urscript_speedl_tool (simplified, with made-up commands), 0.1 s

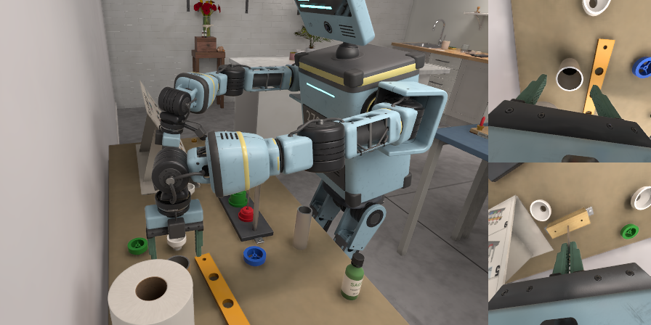R -212 474 899, -14 99 -3, 17 0 -99, 3. L -126 507 558, 0 100 0, 95 0 30, 84. Base. Camera 1513, 2 45 89, 100 -4 0

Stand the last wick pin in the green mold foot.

right: speedl(in_tool([-0.014, -0.001, -0.099, 0.00, 0.00, 0.00]), a=5)
right: rq_move(255)
left: speedl(in_tool([0.000, 0.000, 0.000, 0.00, 0.00, 0.00]), a=5)
left: rq_move(60)
set_base([0.000, 0.000, 0.00])
